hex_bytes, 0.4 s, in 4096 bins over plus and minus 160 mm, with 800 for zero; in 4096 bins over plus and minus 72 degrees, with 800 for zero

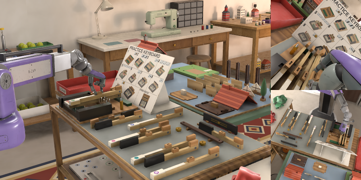R -213 614 1859, 4 100 -3, 84 -2 55, 4, tips 15 31 122, 15 67 123, 7 32 70, -8 28 65, -17 31 56. Base. Camera 714, -1 31 95, 100 4 0

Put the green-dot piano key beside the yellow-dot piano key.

8037F787B7F48057F9FFF800800800800800800800800800800800800800800800800800800
